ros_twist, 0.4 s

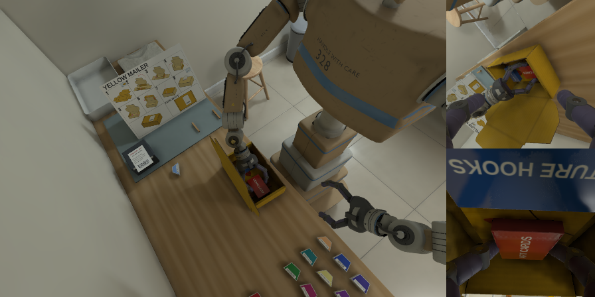R 402 50 34, -1 67 -74, -100 -1 0, 52, tips 0 -31 146, 0 38 146. L 293 252 231, 14 -70 -70, 49 67 -57, 80, tips 0 49 147, 0 -48 147. Base. Camera 588 302 950, -14 -46 -88, -87 49 -11

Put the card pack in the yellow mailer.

right_twist: {linear: {x: 0.000, y: 0.000, z: 0.000}, angular: {x: 0.00, y: 0.00, z: 0.00}}
right_gripper: {position: 0.068}
right_thumb: {thumb_x: 0.000, thumb_y: -0.075, thumb_z: 0.012}
right_index: {index_x: 0.000, index_y: 0.078, index_z: 0.012}
left_twist: {linear: {x: 0.000, y: 0.000, z: 0.000}, angular: {x: 0.00, y: 0.00, z: 0.00}}
left_gripper: {position: 0.080}
left_thumb: {thumb_x: 0.000, thumb_y: 0.000, thumb_z: 0.000}
left_index: {index_x: 0.000, index_y: 0.000, index_z: 0.000}
cmd_vel: {linear: {x: 0.000, y: 0.000}, angular: {z: 0.000}}
